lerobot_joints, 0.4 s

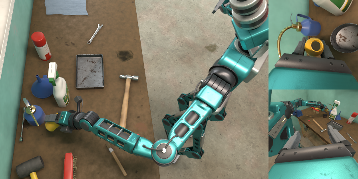R joints 47 41 -3 132 -60 81 -19, 286 -98 359, -3 95 -32, 98 8 16, 94. L joints 1 80 -7 80 -122 31 -55, 511 653 88, 75 32 -59, -49 -33 -81, 49. Torso joints 221. Camera 108 776 1052, 21 -42 -88, -80 -60 10
{"right_j1.pos": 47.3, "right_j2.pos": 40.8, "right_j3.pos": -2.7, "right_j4.pos": 132.5, "right_j5.pos": -60.2, "right_j6.pos": 80.7, "right_j7.pos": -18.8, "right_grip.pos": 100, "left_j1.pos": 1.0, "left_j2.pos": 79.6, "left_j3.pos": -7.0, "left_j4.pos": 80.2, "left_j5.pos": -122.5, "left_j6.pos": 31.3, "left_j7.pos": -54.9, "left_grip.pos": 52, "t1.pos": 220.8}

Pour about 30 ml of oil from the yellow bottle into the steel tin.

{"right_j1.pos": 47.3, "right_j2.pos": 40.8, "right_j3.pos": -2.7, "right_j4.pos": 132.5, "right_j5.pos": -60.2, "right_j6.pos": 80.7, "right_j7.pos": -18.8, "right_grip.pos": 100, "left_j1.pos": 3.0, "left_j2.pos": 78.4, "left_j3.pos": -10.3, "left_j4.pos": 79.5, "left_j5.pos": -127.2, "left_j6.pos": 27.5, "left_j7.pos": -62.2, "left_grip.pos": 49, "t1.pos": 220.8}
